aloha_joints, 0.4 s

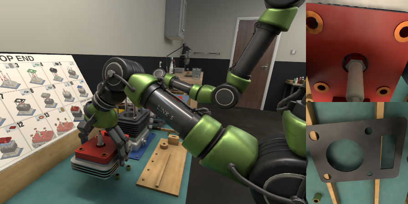R joints 15 13 90 40 -112 82, 524 -276 22, 0 -1 -100, 9 -100 1, 126, tips 0 -80 143, 12 79 144, -12 79 144. L joints -12 2 114 -10 -78 -165, 519 150 85, -1 0 -100, 100 8 -1, 105, tips 0 59 145, 12 -63 147, -12 -63 147. Torso joints 624. Base. Camera 252 468 354, 35 -90 -27, -93 -37 4
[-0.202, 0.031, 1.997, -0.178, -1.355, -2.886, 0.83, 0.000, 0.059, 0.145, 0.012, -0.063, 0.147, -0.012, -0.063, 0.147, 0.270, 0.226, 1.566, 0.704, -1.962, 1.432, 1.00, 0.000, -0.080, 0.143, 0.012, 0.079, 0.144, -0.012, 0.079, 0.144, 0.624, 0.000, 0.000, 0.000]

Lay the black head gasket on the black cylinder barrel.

[-0.202, 0.034, 2.005, -0.177, -1.365, -2.888, 0.72, 0.000, 0.010, 0.139, 0.012, -0.021, 0.145, -0.012, -0.021, 0.145, 0.271, 0.225, 1.566, 0.703, -1.960, 1.430, 0.93, 0.000, -0.068, 0.146, 0.012, 0.066, 0.147, -0.012, 0.066, 0.147, 0.625, 0.000, 0.000, 0.000]
